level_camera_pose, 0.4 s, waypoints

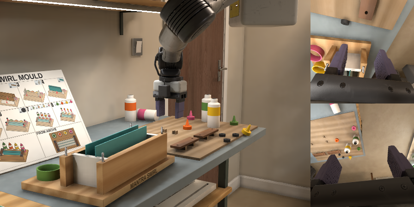R 134 -128 1981, 0 100 0, 52 0 85, 94. L 47 242 1291, 0 100 -1, 86 0 -51, 56. Base. Camera 388, 0 16 99, 100 0 0
R534468745500600500552500585094 L512561573500600499586500449056 B500500500

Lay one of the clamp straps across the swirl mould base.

R534468745499600500552500585094 L519569583500600499585500448056
